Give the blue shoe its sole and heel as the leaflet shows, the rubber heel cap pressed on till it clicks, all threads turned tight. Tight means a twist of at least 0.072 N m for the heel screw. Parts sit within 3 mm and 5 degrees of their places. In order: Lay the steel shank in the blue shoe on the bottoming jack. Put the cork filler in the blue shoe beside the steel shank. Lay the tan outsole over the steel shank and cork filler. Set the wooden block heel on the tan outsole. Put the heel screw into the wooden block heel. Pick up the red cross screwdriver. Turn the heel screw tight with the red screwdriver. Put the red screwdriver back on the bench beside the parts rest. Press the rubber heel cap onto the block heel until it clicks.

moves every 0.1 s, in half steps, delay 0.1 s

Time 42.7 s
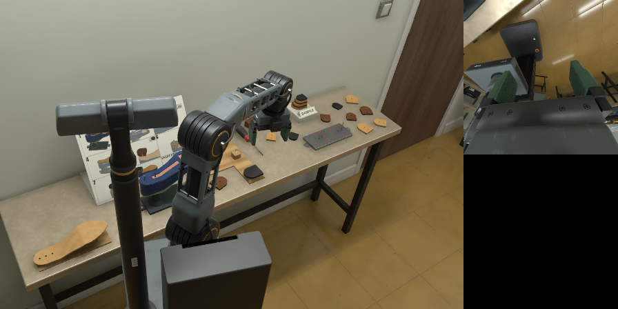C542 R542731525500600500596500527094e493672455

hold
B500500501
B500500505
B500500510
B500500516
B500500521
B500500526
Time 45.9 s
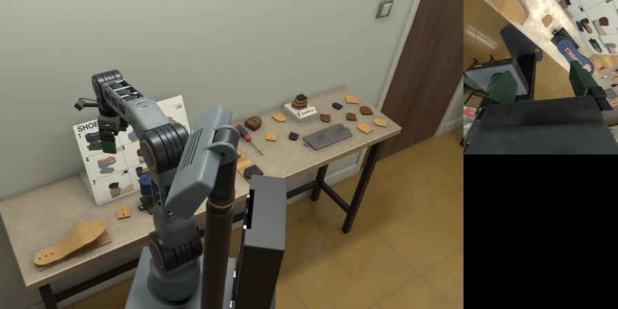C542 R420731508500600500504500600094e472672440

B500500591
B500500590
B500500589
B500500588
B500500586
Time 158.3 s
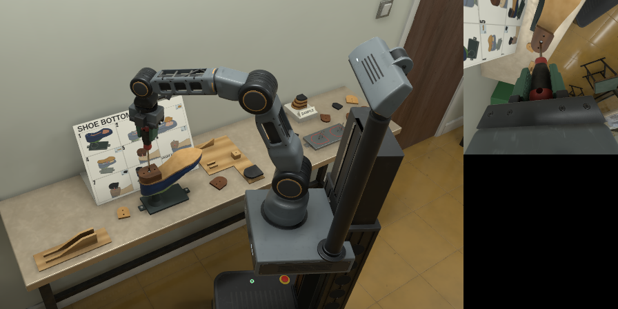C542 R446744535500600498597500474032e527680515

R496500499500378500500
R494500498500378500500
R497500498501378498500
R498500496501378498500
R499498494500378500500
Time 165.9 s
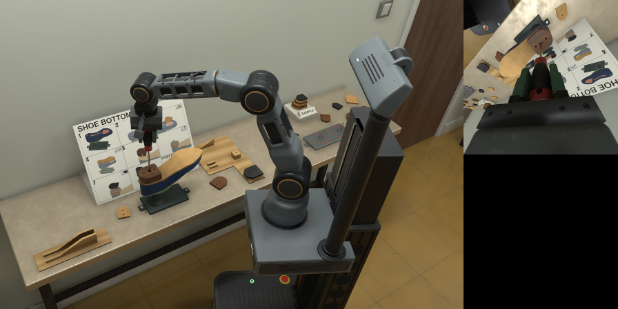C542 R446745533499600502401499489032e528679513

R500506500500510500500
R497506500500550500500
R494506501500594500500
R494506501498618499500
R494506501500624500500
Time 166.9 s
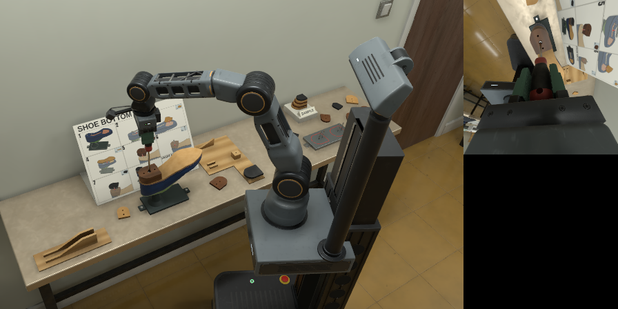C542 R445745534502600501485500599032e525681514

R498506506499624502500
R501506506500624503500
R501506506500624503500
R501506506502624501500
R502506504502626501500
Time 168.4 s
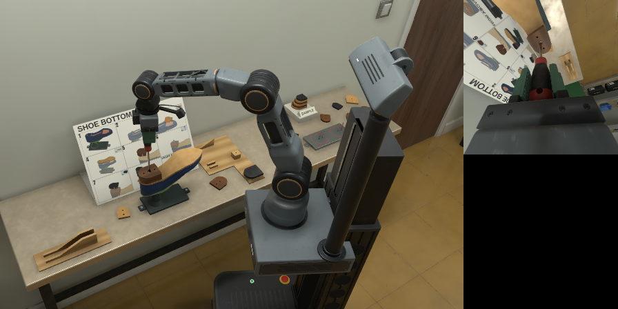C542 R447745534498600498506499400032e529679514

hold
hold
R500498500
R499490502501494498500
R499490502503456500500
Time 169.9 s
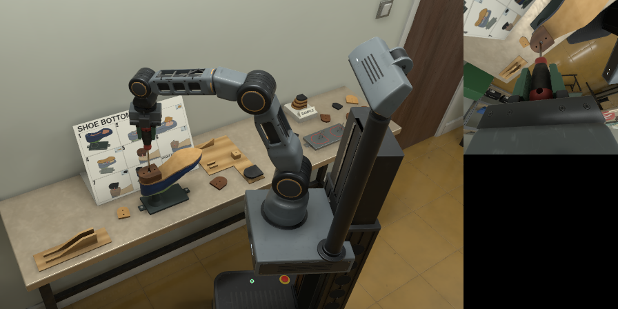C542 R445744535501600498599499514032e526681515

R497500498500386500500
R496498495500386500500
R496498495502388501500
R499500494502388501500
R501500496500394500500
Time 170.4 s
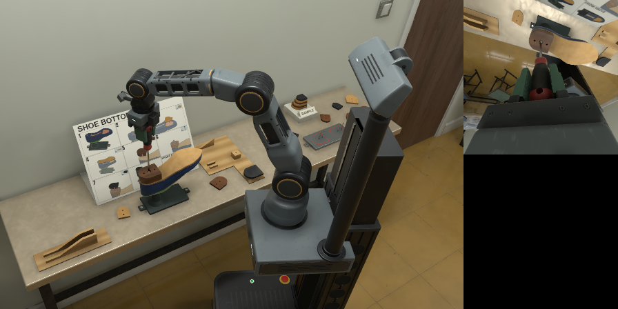C542 R444744534502600500540500592032e525681515

R501508498500432500500
R500514500500474500500
R500512500
R497508500500500500500
hold
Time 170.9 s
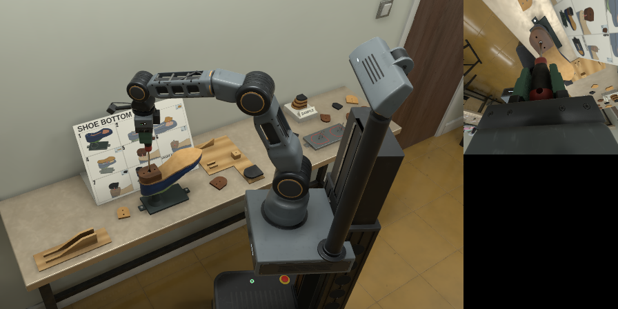C542 R444745534502600500490500600032e525681514

hold
R499508502502546501500
R499508504502590501500
R500506507499612502500
R501506506499614502500
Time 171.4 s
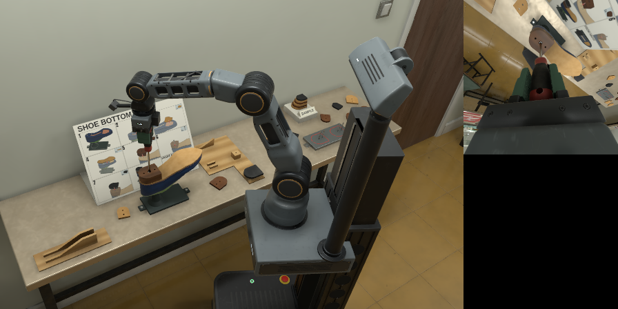C542 R444745534502600500529499596032e525681515

R501506506500616500500
R500506503500616500500
R502506504500616500500
R503506502502614501500
R504506501502614501500
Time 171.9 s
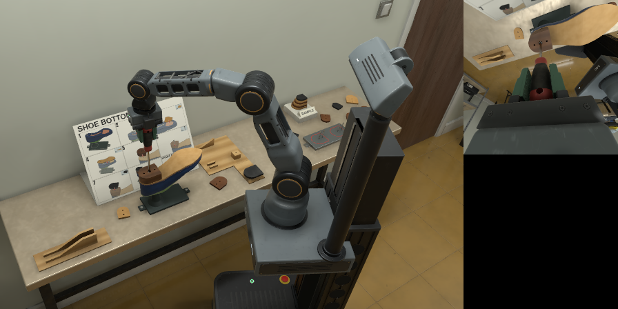C542 R445745535502600498597499526032e526681515

R504506501502612501500
R502506501500588500500
R500506500500560500500
R498500499500482500500
hold
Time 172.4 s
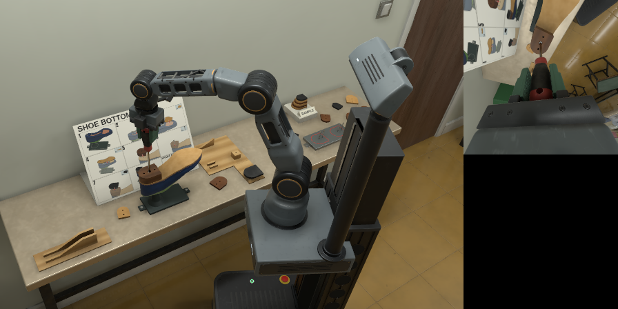C542 R446745535500600498590499457032e527680515

hold
R500500500
hold
R500500500500506500500
R500502500500518500500
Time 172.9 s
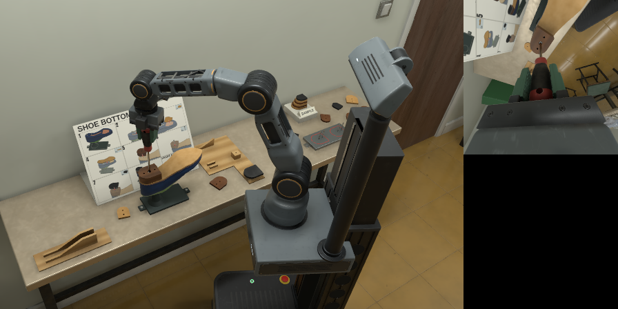C542 R446745535500600498596499470032e527680515

R500504500500528500500
R502504501500534500500
R502504501500534500500
R500504500500534500500
R500504500500534500500
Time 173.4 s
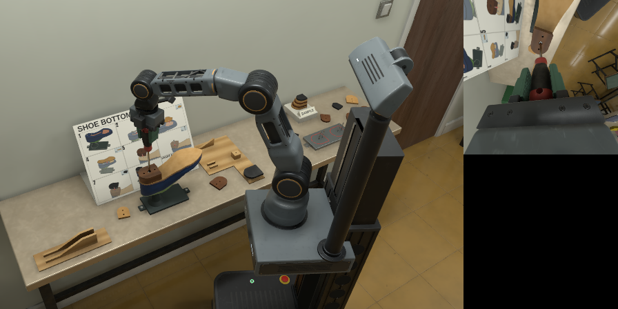C542 R446745535500600498584499446032e527680515

R500500500500490500500
hold
R499500502500486500500
hold
hold
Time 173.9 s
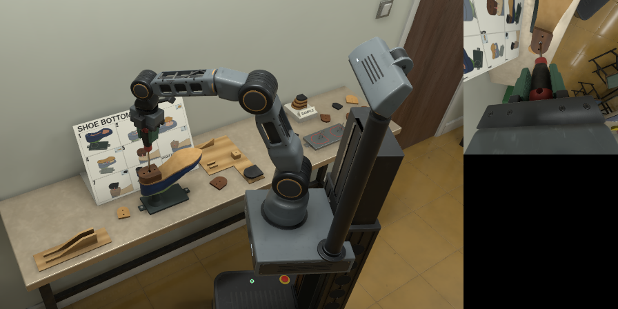C542 R446745535500600498587499451032e528680515

R500482500
R503462502
R521440516499494502500
R542430534496488502500
R568442560493484502500
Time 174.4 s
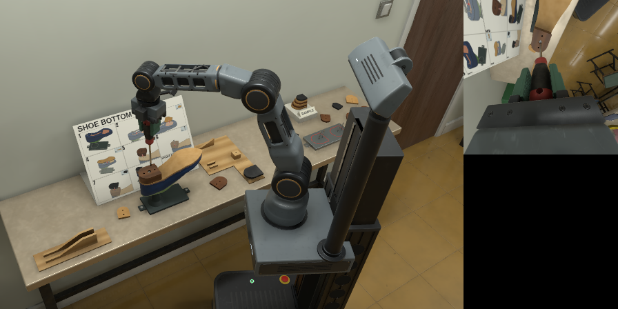C542 R448737537499600497588499453032e530679515

R586466576493482502500
R594490585493478502500
R598502585493476502500
R598514585492474501500
R597522584492472501500
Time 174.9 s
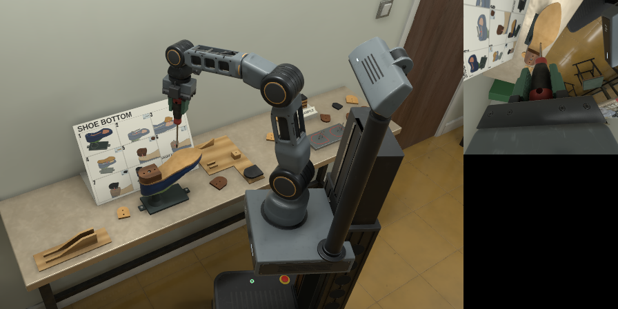C542 R471731557497599490595500470032e543675517

R595530586489468501500
R597534584489466501500
R595540583487466500500
R595544580488464499500
R592550581487464497500
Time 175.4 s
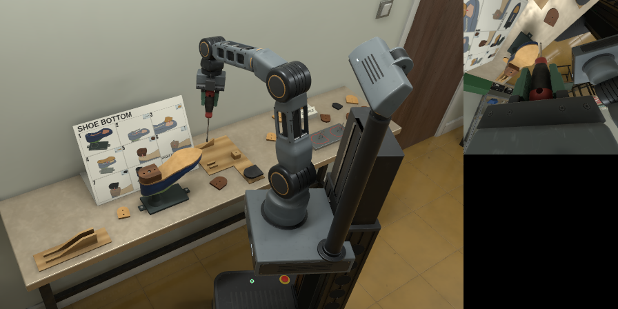C542 R498740581500598478600500502032e548675524

R592552581487464497500
R590558579488466496500
R589562578490468497500
R588568575491470495500
R587572574491472495500
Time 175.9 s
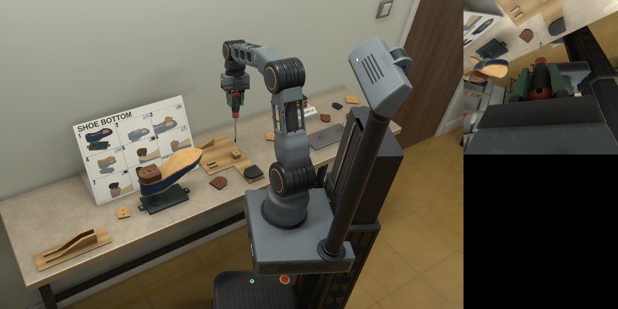C542 R519753599509595470596500529032e547680537

R582578573491474495500
R579584571494476495500
R574592564495478496500
R566596556495480496500
R544592538495486496500
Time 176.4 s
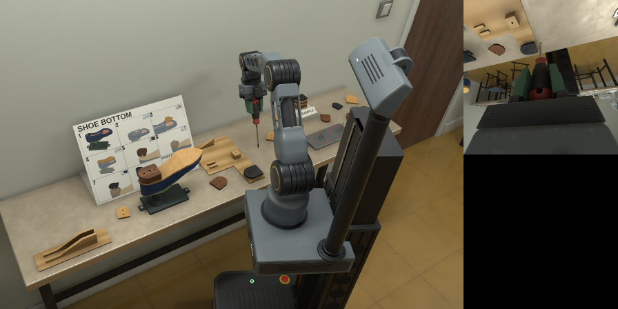C542 R540774616518592466587501548032e549691556

R522582524500490497500
R499562524504494501500
R484546533509498505500
R469546550514500508500
R461556558519500512500
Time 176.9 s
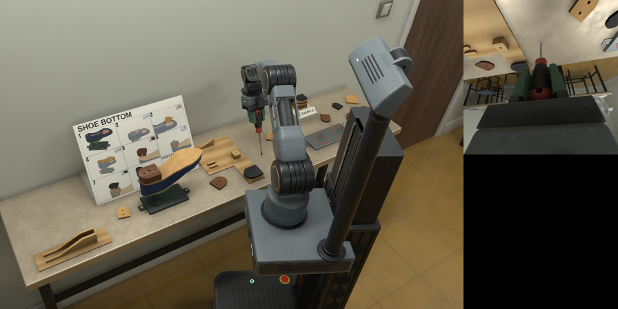C542 R541792626519593470584500554031e548704568

R459572560522500514500
R462582556525500517500
R467586550527500518500
R472586544526500515500
R479586534526500515500
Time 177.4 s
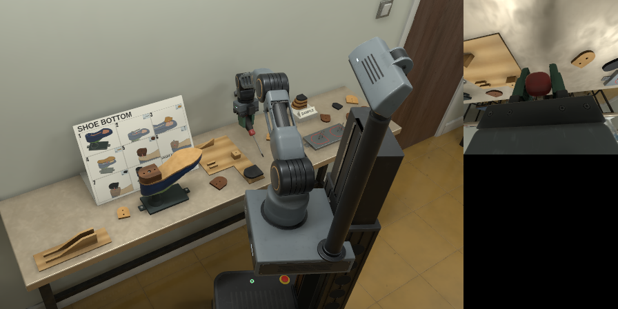C542 R533811640508599487584500554031e545717575

R486578522523500515500
R493556512517500511500
R496538505511500509500
R496518502
R499508502505500504500
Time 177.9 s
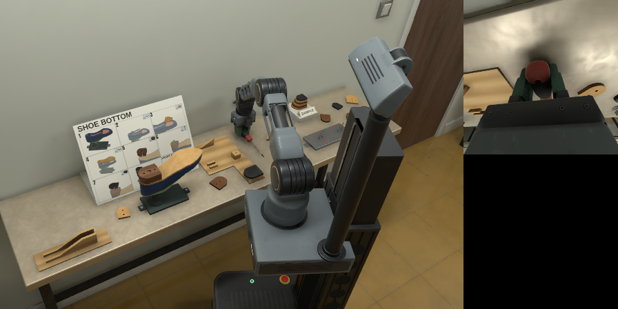C542 R531823643501600498584500554032e545722577

hold
R500502500
hold
R500502500502500501516
hold
hold
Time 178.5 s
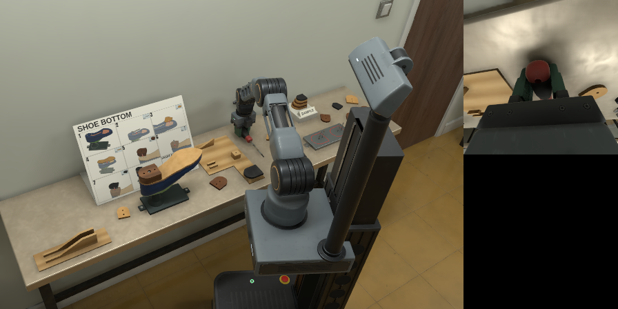C542 R531824643501600499584500554032e545722577

hold
hold
hold
hold
hold
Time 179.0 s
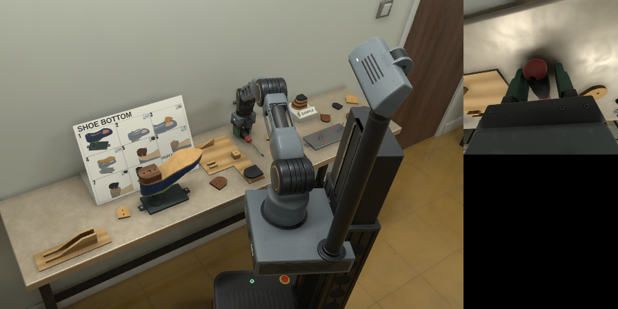C542 R531824643500600500584500554048e545722577

R498476499500500500525
R499450494500502500500
R504430475502518501500
R509426449500536500500
R514432420500554500500
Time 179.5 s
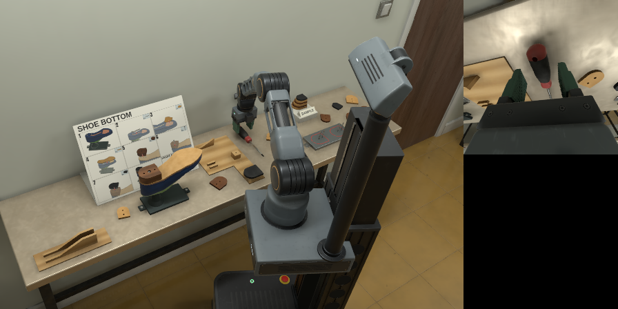C542 R531812638500600500590500543066e546710571

R515444398500568500500
R517458389500578500500
R516468387497586500500
R515476388497590500500
R515480388499590502500
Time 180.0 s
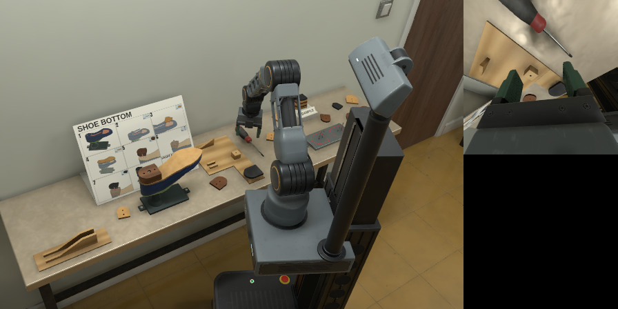C542 R535801611500600500597500475073e550689553

R516484384500586500500
R516492381497580500500
R512510389497566500500
R509526406497552500500
R505538441500536500500
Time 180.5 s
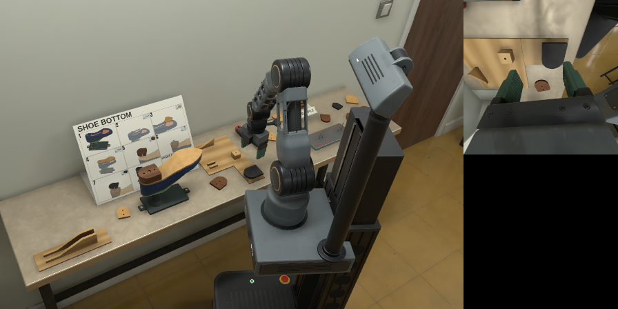C542 R539800585500600500565500424073e552680539

R502542474500522500500
R500530493
hold
hold
hold
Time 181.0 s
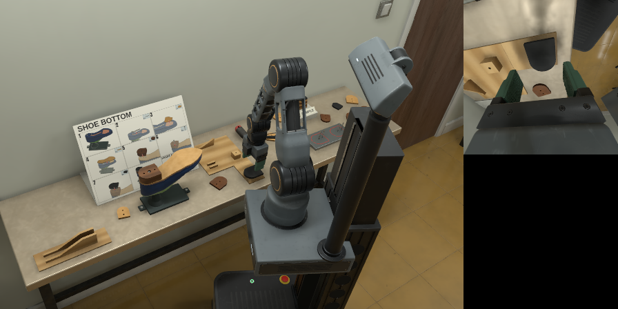C542 R539807579500600500554500416073e551681541

hold
hold
hold
R506516502
R512534504
R512552507
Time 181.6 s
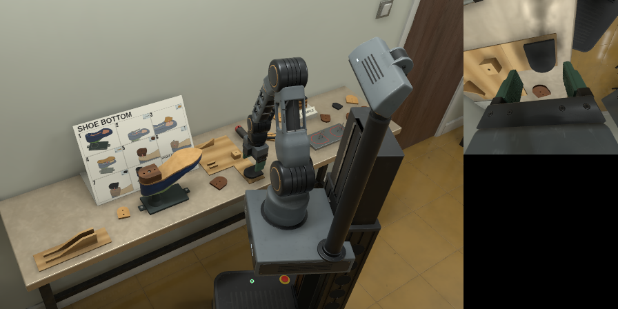C542 R540809579500600500554500416073e551681542

R511558506500502500500
R506550502
R502532501
R500514500
hold
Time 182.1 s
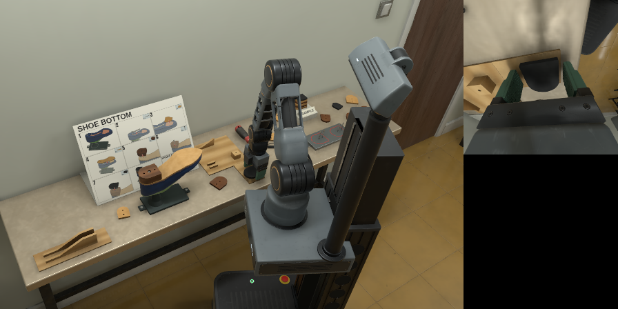C542 R542820580500600500554500416073e549689553

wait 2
R500500500500500500460
R500500500500500500460
R500500500500500500460
hold
R500500500500500500460
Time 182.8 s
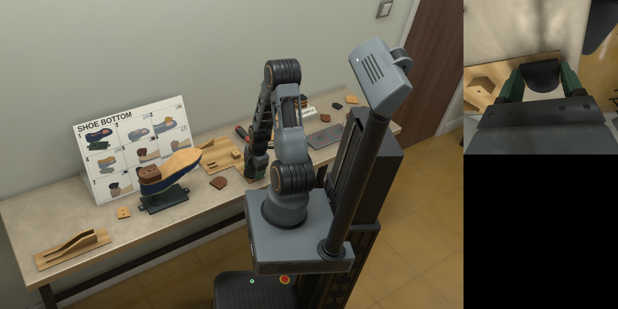C542 R542820580500600500554500416060e549689554

R500500500500500500460
R500500500500500500490
R500500500500500500490
R500500500500500500490
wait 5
R500486500
R498466499
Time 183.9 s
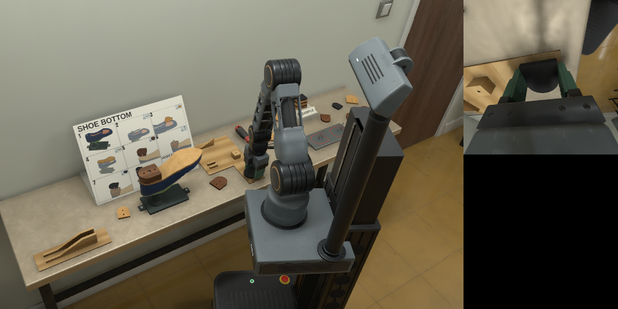C542 R542819580500600500554500416055e549689553

R487434497
R474406495
R455392490
R439390484
R426396478
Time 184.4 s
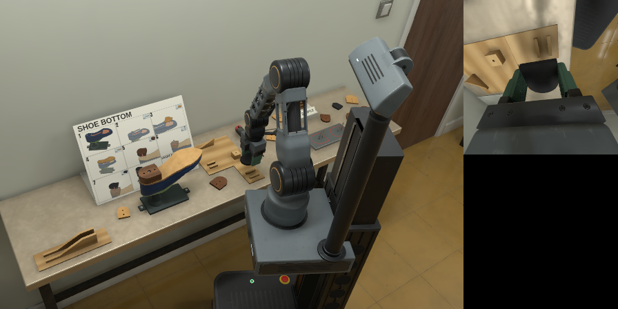C542 R535799579500600501554500416055e551679537

R418402472
R410412466
R402420463
R396430458
R393438453
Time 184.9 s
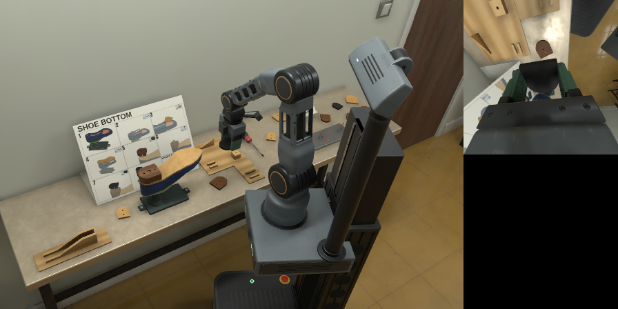C542 R512776571500600501554500416055e553673518

R389448448
R389458445
R385470442
R385478440
R382490437
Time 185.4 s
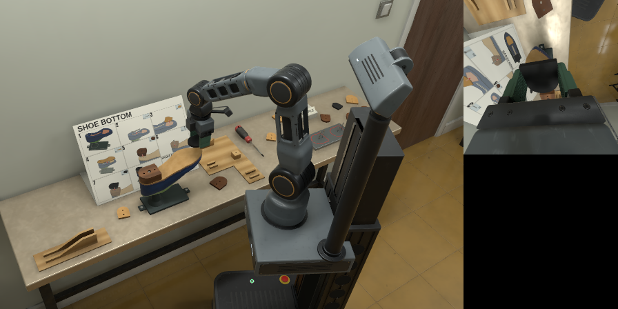C542 R484764557501600500554500416055e548673515

R384502434
R389518435
R399532440
R430542459
R463544476499498502500
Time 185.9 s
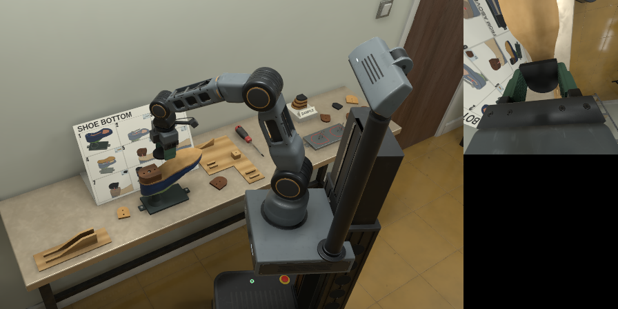C542 R457768541501600500554500416055e531679517

R485530491
hold
hold
hold
hold
hold
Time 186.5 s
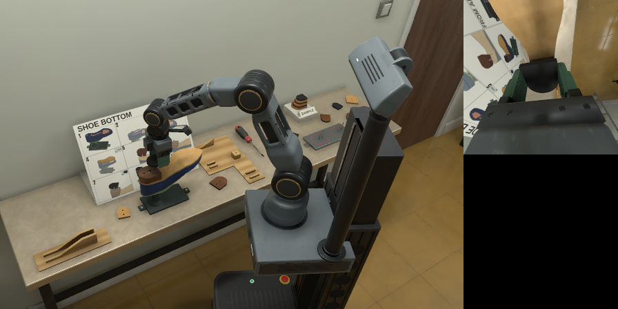C542 R454773539500600500554500416055e525682517

hold
R486510489
R469520478
R463530476
R472530481
R486520489
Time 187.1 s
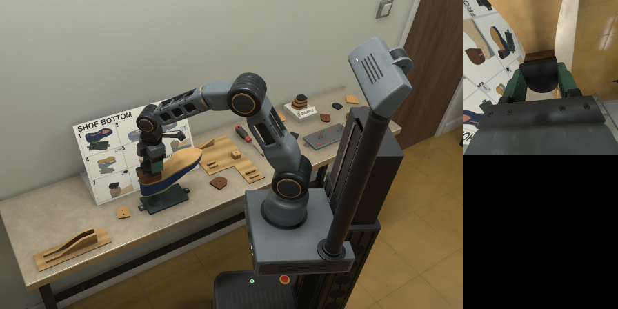C542 R448778536501600500554500416055e520684517

hold
hold
hold
R500502500
R500506500500502500500
R500510500
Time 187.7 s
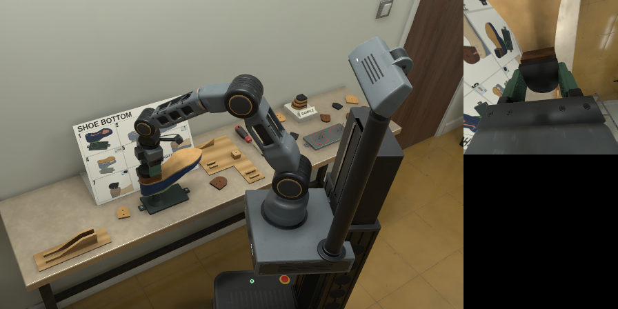C542 R447780535500600500554500416057e518686517

R502510501
R500510500
R500510500
R500508500
R500500500
hold
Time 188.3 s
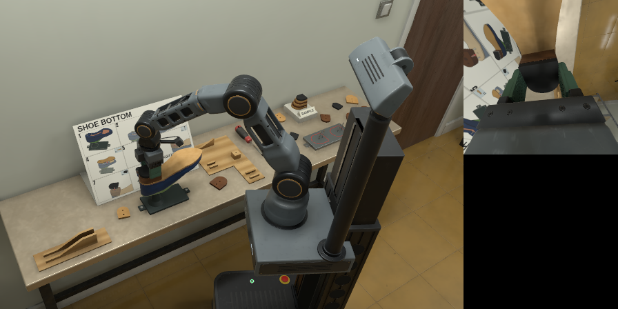C542 R447782535500600500554500416057e517686517

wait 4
R500504500
R502508501
R502512501
R502516501
R500518500
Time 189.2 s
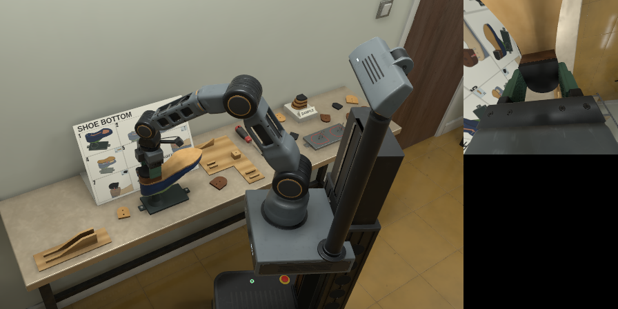C542 R447782535500600500554500416057e517686517

R500520500
hold
hold
R500514500
R500508500
R500502500
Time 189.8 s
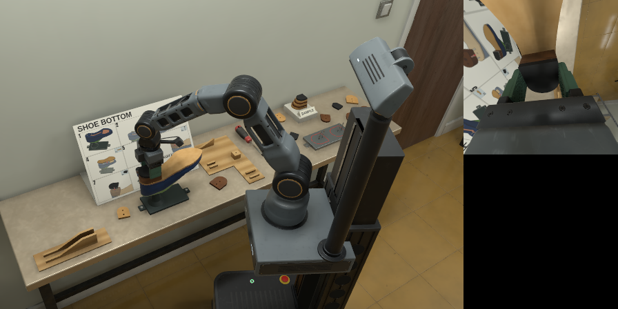C542 R447782535500600500554500416057e517686517

R502496501
hold
hold
R500496500500500500513
hold
hold
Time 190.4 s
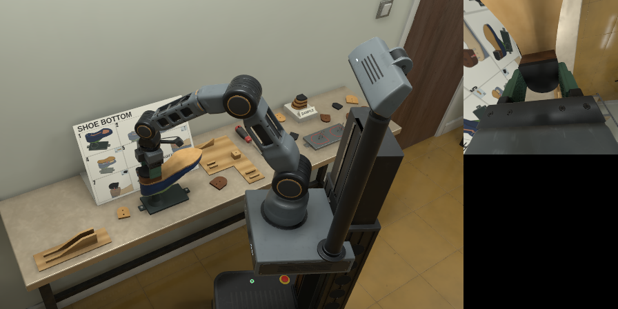C542 R447782535500600500554500416057e517686517

hold
hold
hold
hold
hold
R502478501500500500524
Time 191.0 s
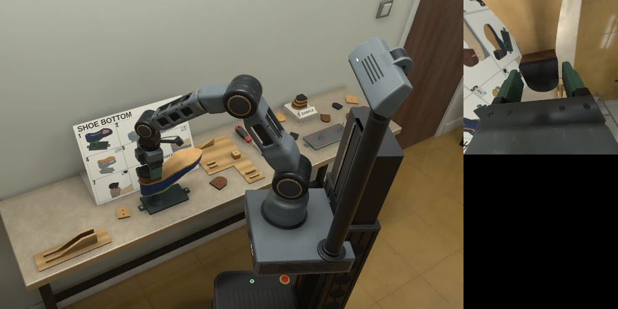C542 R447781535500600500554500416070e518686517

R503450500
R511418499
R524400495
R542394492
R554402489
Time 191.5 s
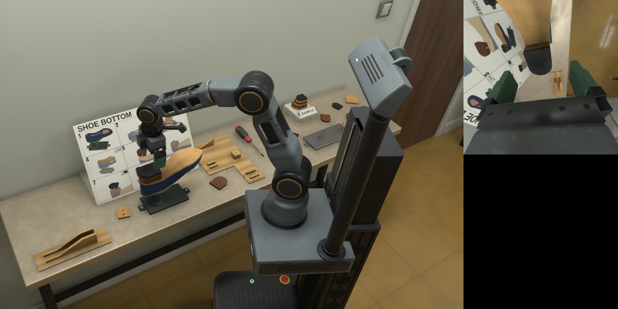C542 R452761534500600500554500416094e529679514

R549424489
R535448494
R517476498
R506492499
R501500498
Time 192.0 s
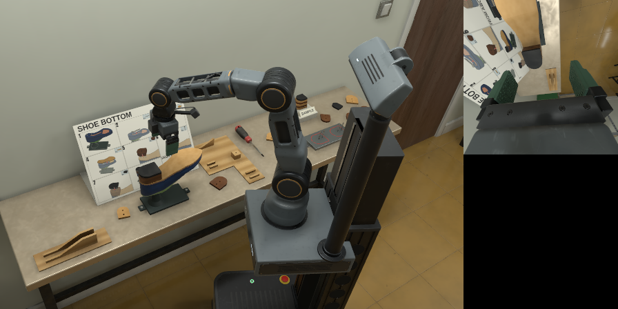C542 R459749532500600500554500416094e539675512

hold
hold
hold
hold
hold
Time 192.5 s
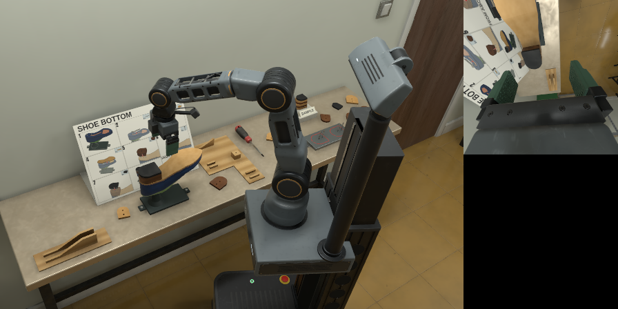C542 R459749532500600500554500416094e539675512

hold
hold
hold
hold
hold
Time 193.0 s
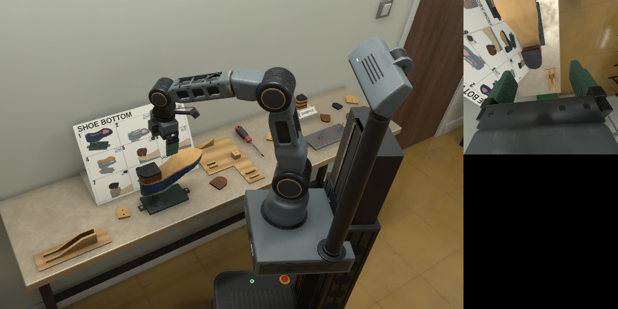C542 R459749532500600500554500416094e539675512

done
